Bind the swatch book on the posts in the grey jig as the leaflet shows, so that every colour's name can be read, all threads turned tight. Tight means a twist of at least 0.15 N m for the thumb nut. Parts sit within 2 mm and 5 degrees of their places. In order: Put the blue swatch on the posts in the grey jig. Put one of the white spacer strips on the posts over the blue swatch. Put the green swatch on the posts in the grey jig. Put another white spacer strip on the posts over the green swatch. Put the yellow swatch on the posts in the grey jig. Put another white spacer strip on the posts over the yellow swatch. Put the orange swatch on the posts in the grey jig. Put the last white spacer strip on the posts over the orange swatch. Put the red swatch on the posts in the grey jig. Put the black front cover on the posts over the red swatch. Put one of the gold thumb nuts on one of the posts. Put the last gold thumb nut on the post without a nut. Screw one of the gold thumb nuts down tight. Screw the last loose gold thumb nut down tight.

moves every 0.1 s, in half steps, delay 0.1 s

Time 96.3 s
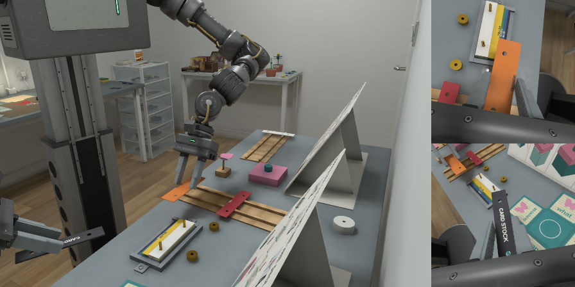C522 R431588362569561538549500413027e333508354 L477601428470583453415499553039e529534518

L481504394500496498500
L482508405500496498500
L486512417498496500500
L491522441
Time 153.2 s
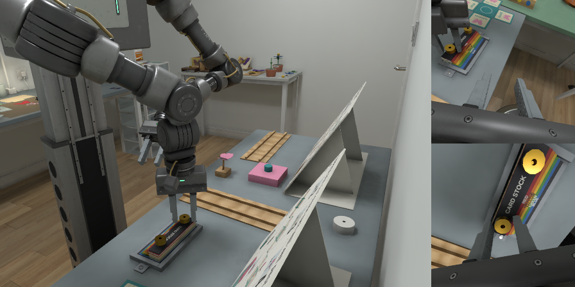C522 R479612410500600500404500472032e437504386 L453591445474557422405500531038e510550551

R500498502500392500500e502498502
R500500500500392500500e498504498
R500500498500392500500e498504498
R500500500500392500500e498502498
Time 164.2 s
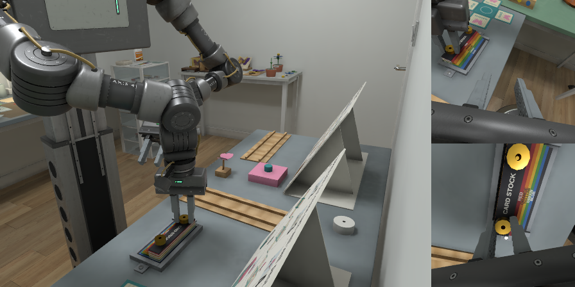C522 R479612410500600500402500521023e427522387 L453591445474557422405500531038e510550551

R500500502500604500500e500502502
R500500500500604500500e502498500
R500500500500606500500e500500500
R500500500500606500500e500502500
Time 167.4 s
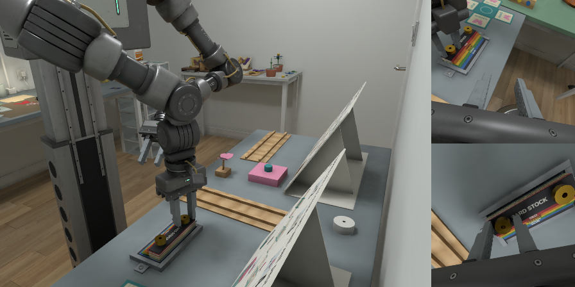C522 R479612410500600499432500427032e437505386 L453591444474557422405500531038e510550551

R502500500500394500500e500500500
R500500500500394500500e500500500
R500500500500392500500e500498500
R500500500500394500500e500498500
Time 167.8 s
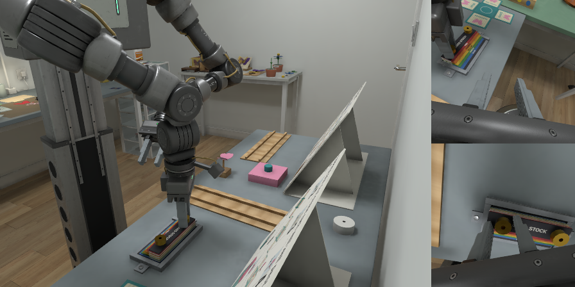C522 R479613410500600500504500400032e437505386 L453591445474557422405500531038e510550551

R500500500500396500500e500500500
R498500500500394500500e498502498
R498500500500394500500e498502498
R500500500500394500500e500498500
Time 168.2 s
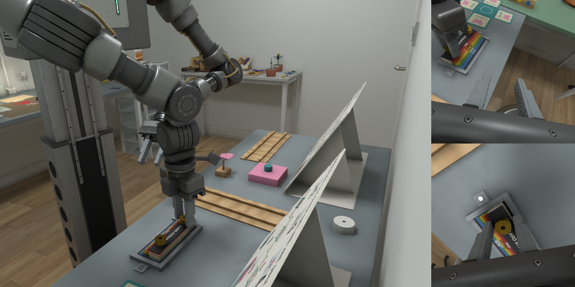C522 R479613410500600500573500432032e437504386 L453591444474557422405500531038e510550551

R500498500500394500500
R500498500500400500500
R500500500500436500500
R500500500500478500500
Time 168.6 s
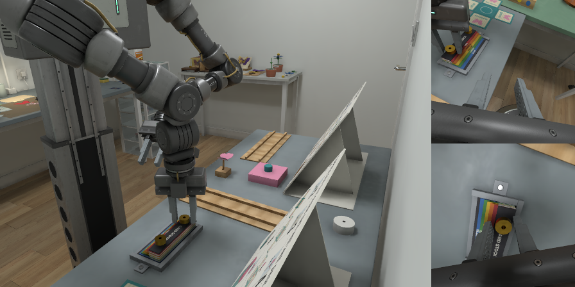C522 R479613410500600500600500508032e439501388 L453591444474557422405500531038e510550551

hold
hold
R500500500500500500485
hold
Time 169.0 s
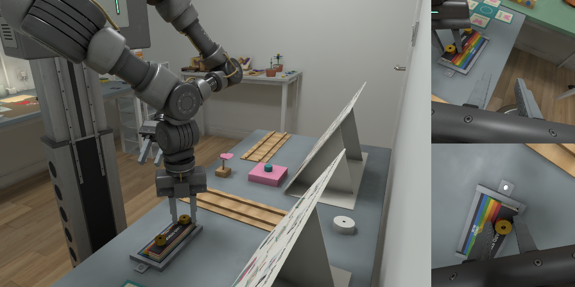C522 R479613410500600500599500512032e440501388 L453591444474557422405500531038e510550551

hold
hold
hold
hold
R500500500500544500500
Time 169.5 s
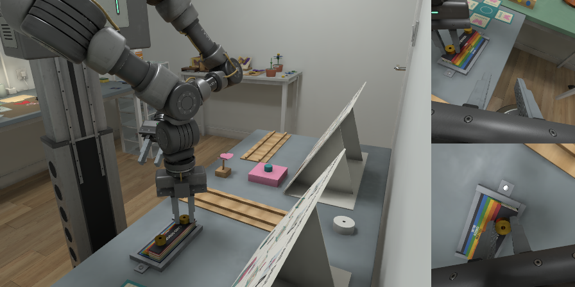C522 R479613410500600500599500512023e440501388 L453591444474557422405500531038e510550551

R500500500500588500500
R500500500500606500500
R500500500500604500500
R498500500500606500500
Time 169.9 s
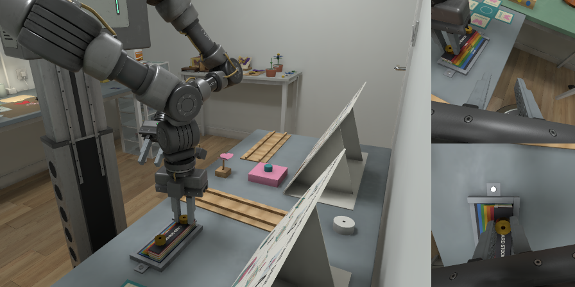C522 R479613410500600500593500462023e437505386 L453591444474558422405500531038e510550551

R500500502500606500500
R500500502500604500500
R500500502500606498500
R500500502500606498500
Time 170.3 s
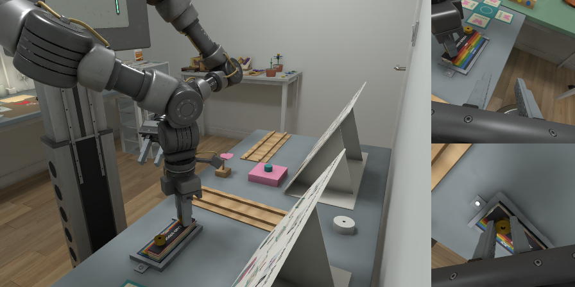C522 R479613410500600500539500408023e433512386 L453591444474558422405500531038e510550551

R498500500500608500500
R498500500500606500500
R500500500500606500500
R500500502500606500500
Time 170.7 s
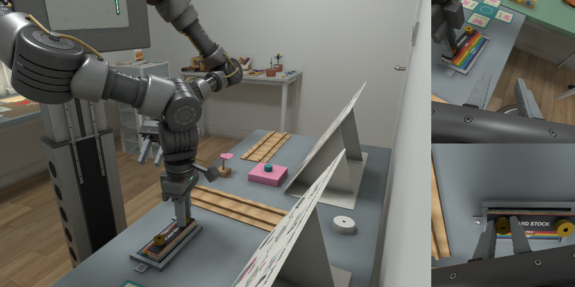C522 R479613410500600500462500407023e430518385 L453591444474558422405500531038e510550551

R500500502500606500500
R500500500498606500500
R500500500500606500500e496508502
R500500500500608500500e502496498
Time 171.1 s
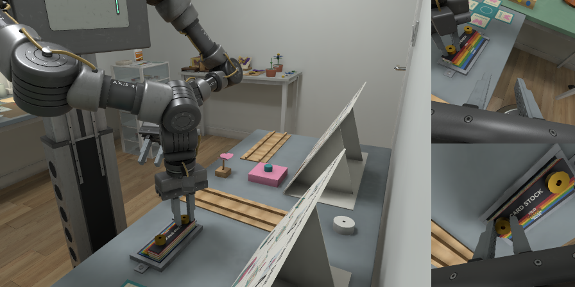C522 R479613410500600500408500460023e427523387 L453591444474558422405500531038e510550551

R500500502498604500500e500498500
R500500502498606500500e500502502
R500500502500606500500e500500502
R500500500500606500500e498502500
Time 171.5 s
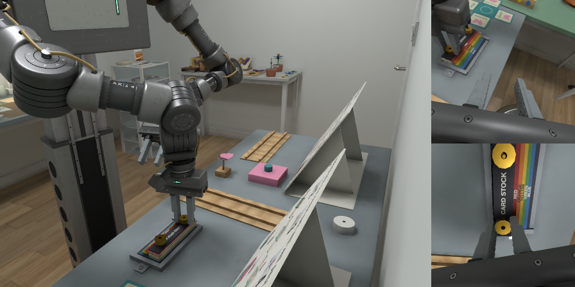C522 R479613410500600500411500546023e427523387 L453591444474558422405500531038e510550551

R500500500500608500500e500502500
R500500500500606500500e502498500
R500500502500604500500e500500502
R500500502500606500500e500500502
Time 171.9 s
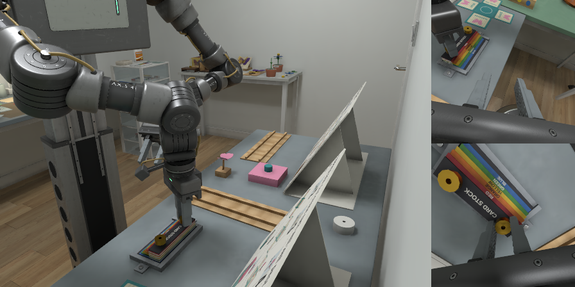C522 R479613410500600500461500592022e427523387 L453591444474558422405500531038e510550551

R500500500500608500500e500502502
R500500500500606500500e500502500
R500500500500600500500
R500500500500564500500
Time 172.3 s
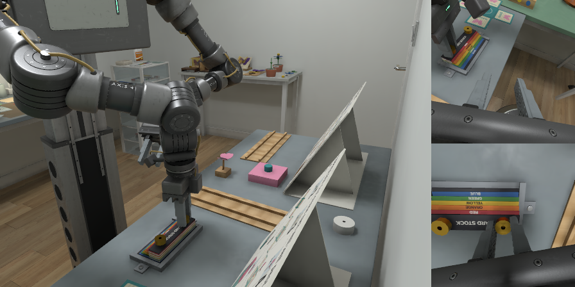C522 R479613410500600500537500593022e427524387 L453591444474558422405500531038e510550551

R500500500500524500510
hold
hold
hold
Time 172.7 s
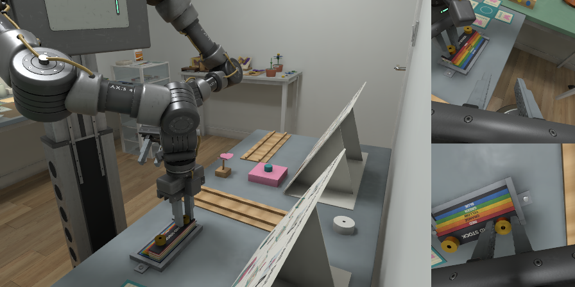C522 R479613410500600500562500579032e426525387 L453591444474557422405500531038e510550551

R500500500500492500500
R500500500500456500500
R500500500500418500500
R500500500500398500500e515472492
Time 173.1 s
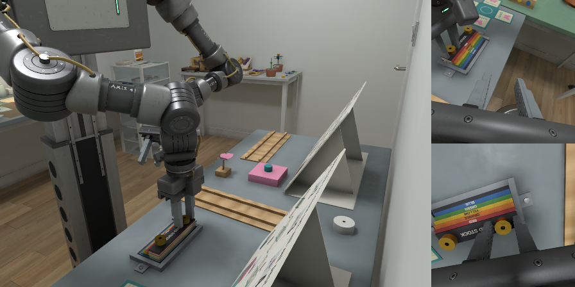C522 R479613410500600500551500586032e427524387 L453591444474557422405500531038e510550551

R500500500500394500500
R500498500500392500500
R498498500500392500500
R500498500500394500500
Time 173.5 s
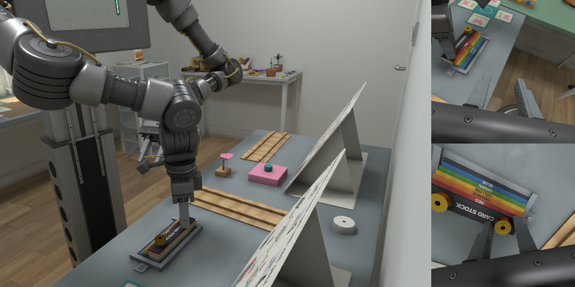C522 R479613410500600500477500597032e429519386 L453591445474557422405500531038e510550551

R500500502500392500500e518468500
R500500500500392500500
R500500498500394500500
R500500500500396500500
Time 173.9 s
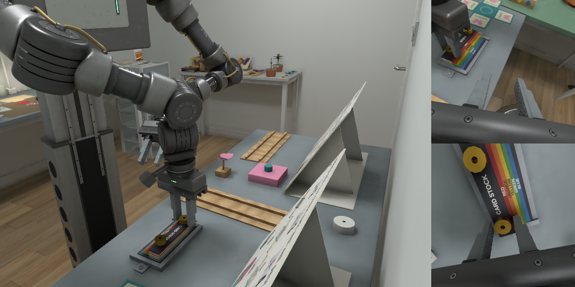C522 R479613410500600500414500551032e433513385 L453591444474557422405500531038e510550551

R500498500500394500500
R500498500500394500500e523464507
R500498500500394500500e517474506
R500498500500396500500e508488503
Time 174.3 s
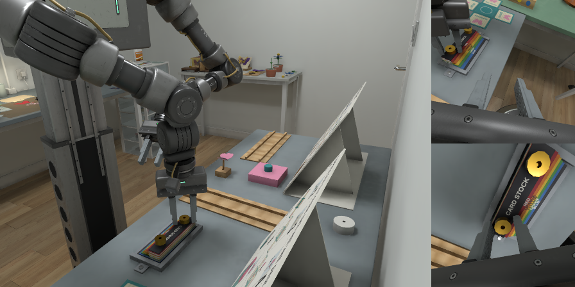C522 R479613410500600500403500475032e436506386 L453591444474558422405500531038e510550551

R500500500500394500500e504494501
R500500500500394500500e500500500
R498500500500394500500e498504498
R498500498500394500500e502498500
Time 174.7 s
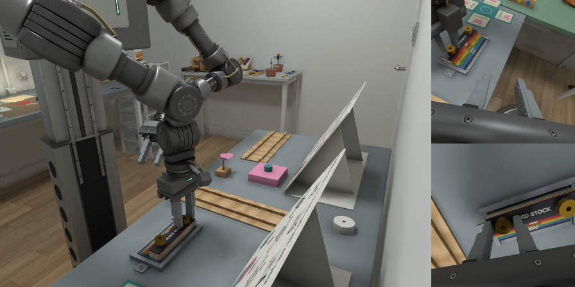C522 R479613410500600500449500414032e438504386 L453591444474557422405500531038e510550551

R500500500500394500500e500500500
R500498500500394500500e500502500
R500500500500396500500e500502500
R500500500500394500500e498502498
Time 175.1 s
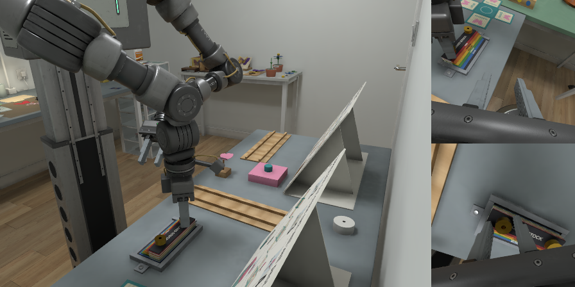C522 R479613410500600500525500403032e437504386 L453591445474557422405500531038e510550551

R500500500500392500500e500502500
R498500500500394502500e498502500
R500500500500394502500e498500500
R500500500500394500500
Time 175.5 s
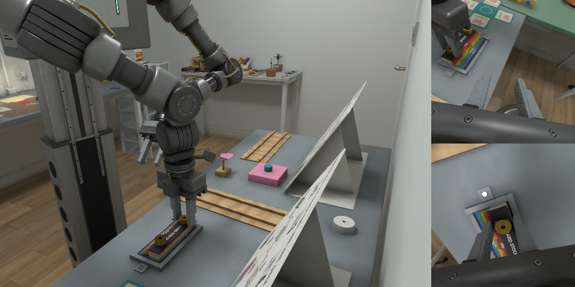C522 R479613410500600500586500449032e437505386 L453591444474557422405500531038e510550551

R500498500500402500500
R500498500500436500500
hold
hold
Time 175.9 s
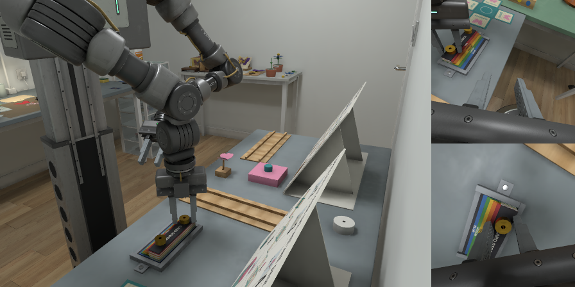C522 R479613410500600500599500512032e439501387 L453591445474557422405500531038e510550551

hold
R500500500500500500480
hold
hold
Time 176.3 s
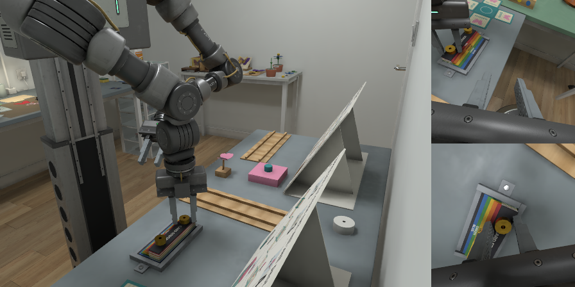C522 R479613410500600500599500514032e439501387 L453591444474558422405500531038e510550551

hold
hold
hold
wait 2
R500500500500542500500
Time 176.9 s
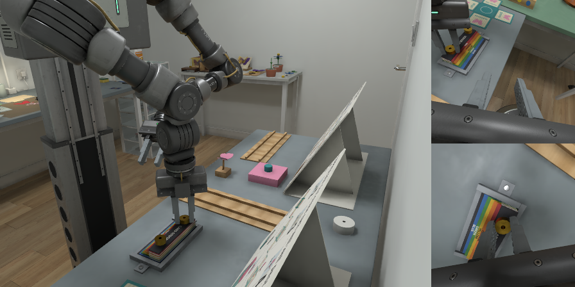C522 R479613410500600500599500514022e439501388 L453591444474557422405500531038e510550551

R500500500500584500500
R500500500500602500500
R500500500500602500500
R498500500500604500500
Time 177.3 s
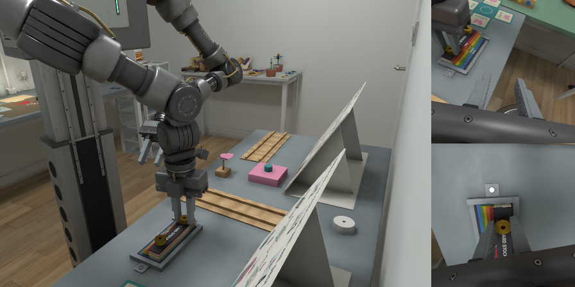C522 R479613410500600500590500457022e437505386 L453591444474558422405500531038e510550551

R500500502500602498500
R500500500500602498500
R500500500500602500500
R500500500500602500500
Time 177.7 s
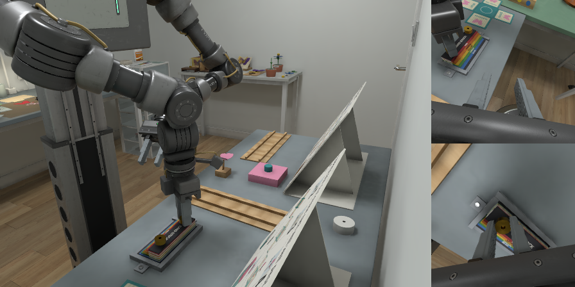C522 R479613410500600500536500407022e433512385 L453591444474558422405500531038e510550551

R500500502500602500500
R500500502500604500500
R500500502500602500500
R500500500500604500500
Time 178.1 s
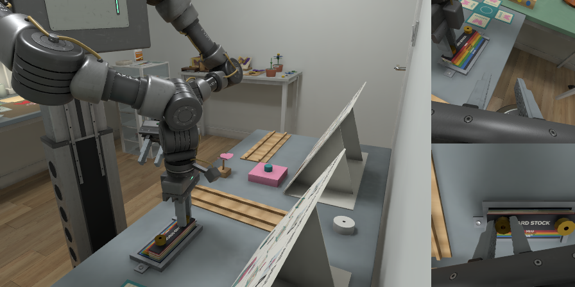C522 R479613410500600500461500408022e430518386 L453591444474558422405500531038e510550551

R498500500498602500500
R498500500498602500500e491518505
R500500502500602500500e494510503
R500500502500604500500e500502502
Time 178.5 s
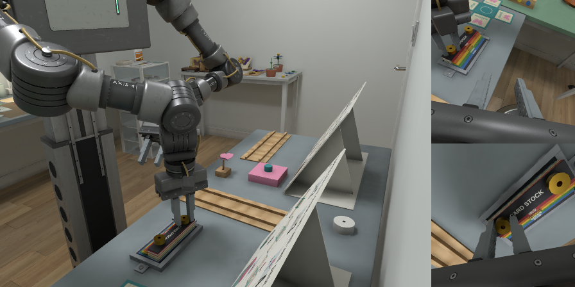C522 R479613410500600500408500460022e427523387 L453591444474558422405500531038e510550551

R500500502500602500500e500502502
R500500500498602500500e500500502
R500500500500600500500e502500502
R500500500500584500500e502498500
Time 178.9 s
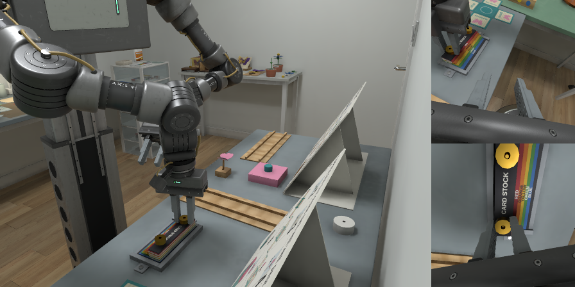C522 R479613410500600500406500534022e427523387 L453591444474557422405500531038e510550551

R500500500500568500500
R500500500500558500500e502498500
R500500502500556500500
R500500502500556500500
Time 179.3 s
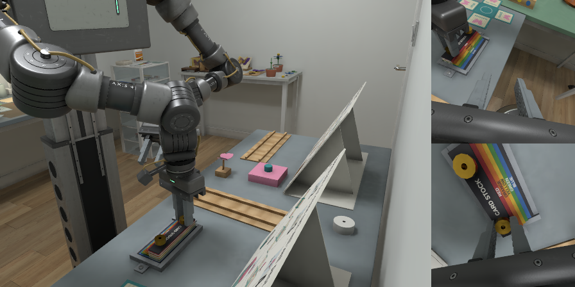C522 R479613410500600500433500574022e427523387 L453591444474558422405500531038e510550551

R500500502500554500500e500502502
R500500502500534500500
hold
hold
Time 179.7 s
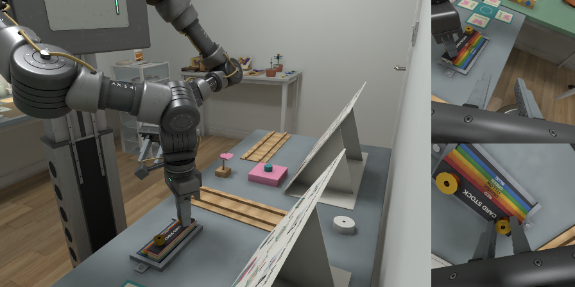C522 R479613410500600500459500591022e427523387 L453591444474558422405500531038e510550551

R500500502500520500500
R500500502500536500500e504494500
R502500502502528500500
hold
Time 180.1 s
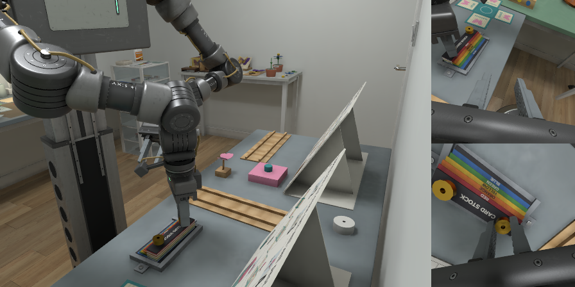C522 R478613410500600500474500597022e427523387 L453591444474558422405500531038e510550551

hold
R500500500500500500500
hold
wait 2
R500500500500500500516
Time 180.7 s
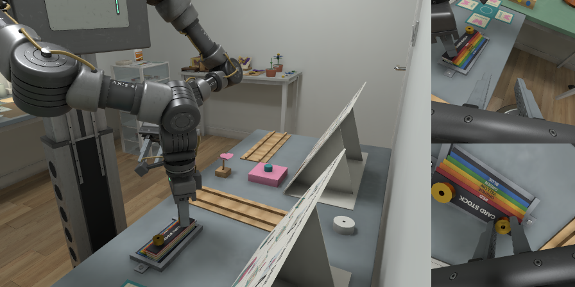C522 R478613410500600500475500597022e427523387 L453591445474557422405500531038e510550551

hold
hold
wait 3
R500500500500498500500
R500492502500464500500
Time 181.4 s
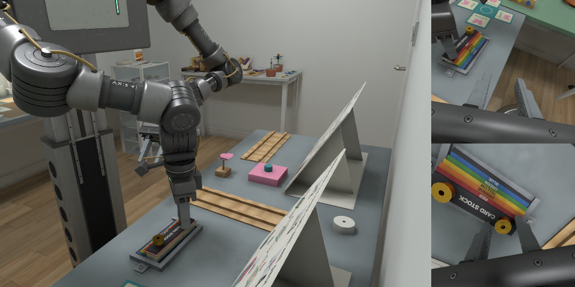C522 R479613410500600500475500597038e427523387 L453591444474557422405500531038e510550551

R502480502500420500510
R497466494500394500500
R490458481500388500500e509438463
R477466459500390500500e498430448
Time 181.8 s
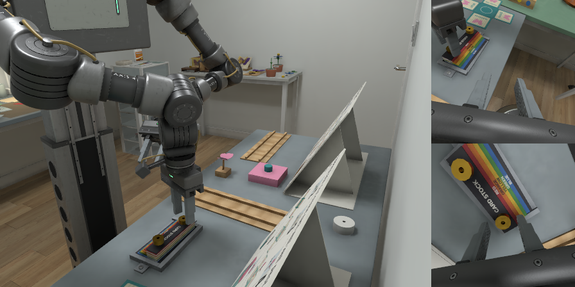C522 R479609410500600500432500573048e429518384 L453591445474557422405500531038e510550551

R462480440500388502500e481442444
R457496431502388502500e467460446
R459506432502388500500e464474452
R467520448500388500500
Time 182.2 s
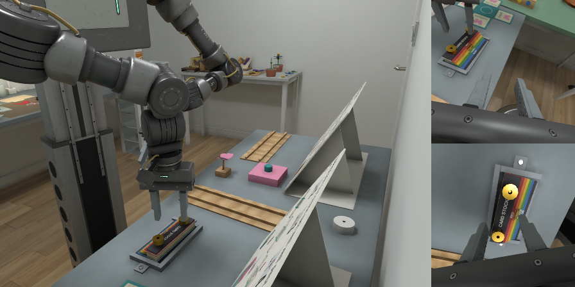C522 R472604399500600500400500500048e425506373 L453591444474557422405500531038e510550551

R480534468500388500500
R492532485500388500500
R497524494500390500500
R500512498500392500500
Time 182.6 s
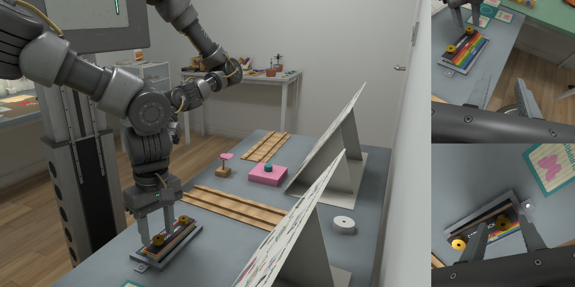C522 R467610391500600500433500426048e423503370 L453591444474558422405500531038e510550551

R500504498500396500500e509492505
R500500500500398500500e500500500
R498500500500400500500e500500500
R500500500500400500500e500500500
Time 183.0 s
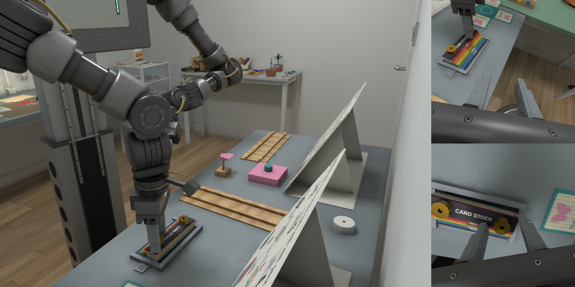C522 R467612390500600500504500400048e425502371 L453591444474557422405500531038e510550551

R500500500500402500500e500500500
R500500500500402500500e500500500
R500498500500404500500e498500498
R500500500500432500500
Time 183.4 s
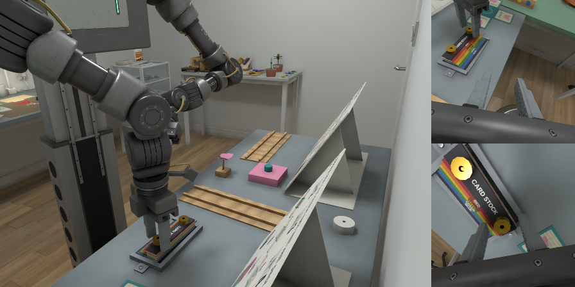C522 R467612390500600500576500436048e425501371 L453591444474557422405500531038e510549551

hold
hold
hold
R500500504
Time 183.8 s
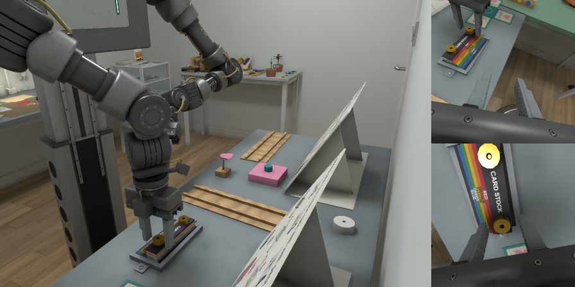C522 R467612390500600500588500453048e425501371 L453591444474557422405500531038e510550551

R501500506
hold
hold
R500500502500500500469
hold
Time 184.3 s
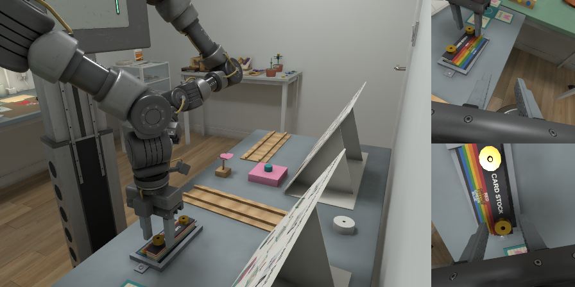C522 R467612391500600500588500452048e425501371 L453591444474557422405500531038e510550551

hold
hold
hold
hold
